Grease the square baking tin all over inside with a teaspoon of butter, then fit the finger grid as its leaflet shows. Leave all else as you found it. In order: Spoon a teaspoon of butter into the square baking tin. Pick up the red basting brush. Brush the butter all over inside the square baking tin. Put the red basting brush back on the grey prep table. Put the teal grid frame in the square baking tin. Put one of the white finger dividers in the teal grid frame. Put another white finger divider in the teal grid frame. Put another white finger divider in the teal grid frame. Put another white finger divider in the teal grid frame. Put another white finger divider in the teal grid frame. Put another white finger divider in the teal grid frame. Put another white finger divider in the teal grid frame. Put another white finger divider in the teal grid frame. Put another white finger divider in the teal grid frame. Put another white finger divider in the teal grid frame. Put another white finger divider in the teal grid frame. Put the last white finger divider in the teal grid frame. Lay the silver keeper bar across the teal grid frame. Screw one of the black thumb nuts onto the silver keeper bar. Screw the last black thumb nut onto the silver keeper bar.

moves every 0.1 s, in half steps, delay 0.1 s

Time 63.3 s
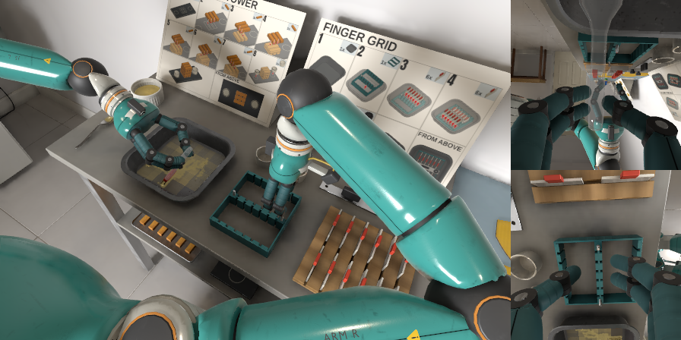C551 R517618329500600500448500414033t500474646i512524647m488524647e554573267 L468611347578541453552499585012t500515644i512487645m488486646e347572370

L550498476497500494500
L547498501
L542500531497498497500
L540500548
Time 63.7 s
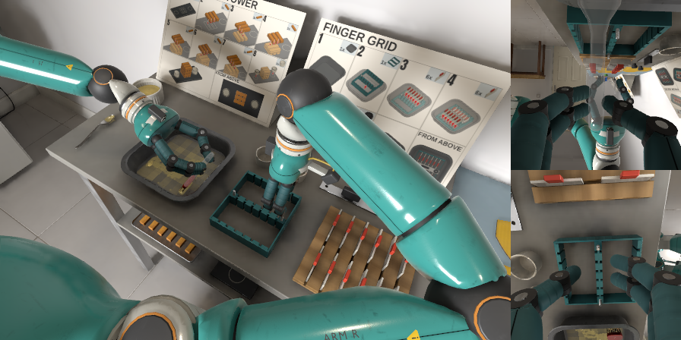C551 R517618329500600500448500414033t500474646i512524647m488524647e554573267 L478610345579538452553499585012t500515644i512487645m488487646e357574373

L535500555
L534500557
L535500558501500499500
L535500558
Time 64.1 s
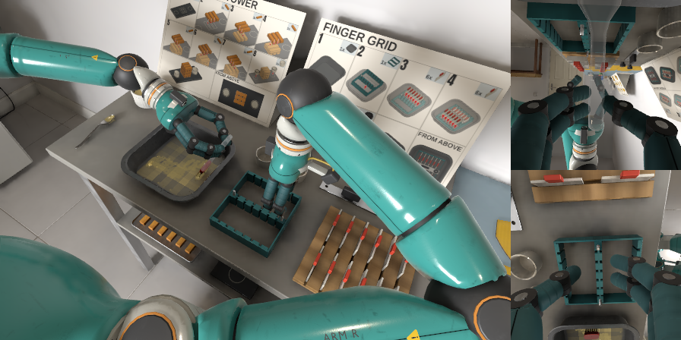C551 R516618329500600500448500414033t500474646i512524647m488524647e554573267 L487610358579537452552499585012t500515644i512487645m488487646e367579375

L531500557e538506499
L511502545501500501500e520498497
L489502534504500504500t500474487i500522490m500526486e497492497
L473504524504500507500e486494500
